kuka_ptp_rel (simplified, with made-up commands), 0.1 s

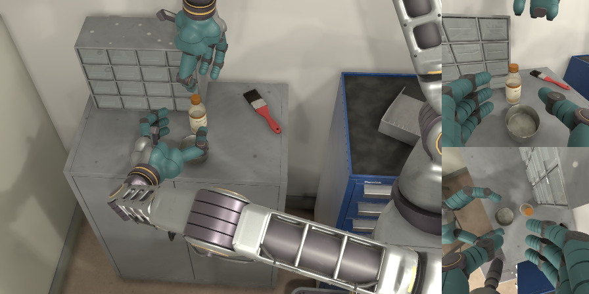R joints 7 19 -15 99 -17 50 96, 645 -490 317, 10 -3 -99, -31 -95 -1, 46, tips 0 -40 230, 37 34 234, 0 34 234, -37 34 234. L joints -13 84 4 61 64 62 -43, 699 -426 150, -23 -94 -25, -97 24 2, 99, tips 0 65 232, 37 -63 234, 0 -63 234, -37 -63 234. Torso joints 224. Camera 414 536 1317, 11 -61 -79, -99 -11 -5

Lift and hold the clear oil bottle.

R: PTP_REL {A1 -0.99, A2 2.04, A3 -0.58, A4 -2.48, A5 0.58, A6 1.21, A7 3.60}
R: GRIP(45.7)
R: SET_thumb({thumb_x 0.0, thumb_y -6.3, thumb_z 2.3})
R: SET_index({index_x 0.0, index_y 5.4, index_z 0.9})
R: SET_middle({middle_x 0.0, middle_y 5.4, middle_z 0.9})
R: SET_ring({ring_x 0.0, ring_y 5.4, ring_z 0.9})
L: PTP_REL {A1 -0.43, A2 3.01, A3 0.17, A4 -4.24, A5 -0.65, A6 1.37, A7 0.93}
L: GRIP(100.3)
